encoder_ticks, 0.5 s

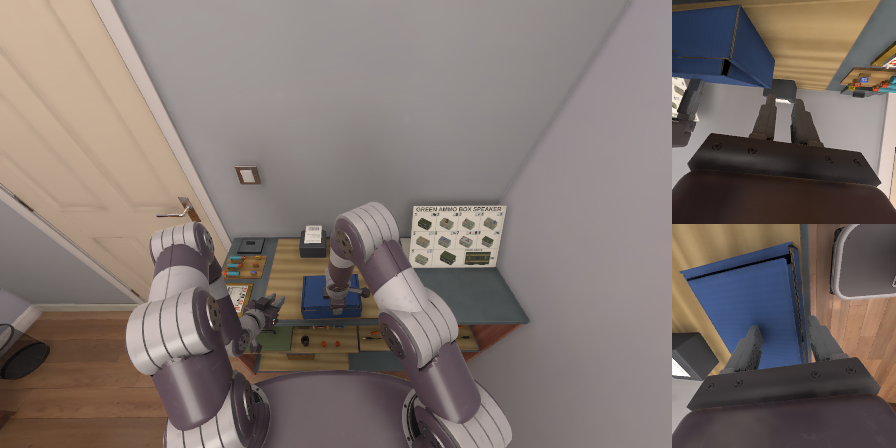R joints -32 51 -3 120 -66 6 4, 405 -1 108, 18 1 -98, -98 -5 -18, 64. L joints 24 38 41 127 -34 -76 -18, 392 204 143, 78 -24 -57, 30 95 0, 24. Torso joints 804. Base. Camera 25 2 864, 72 0 -70, 0 -100 0
1689,2631,2017,3410,1298,2114,2096,64,2318,2478,2517,3498,1664,1178,1849,24,804,0,0,2048

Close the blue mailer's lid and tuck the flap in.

1712,2727,1909,3390,1971,2190,1403,64,2319,2478,2516,3498,1663,1179,1849,24,804,0,0,2048
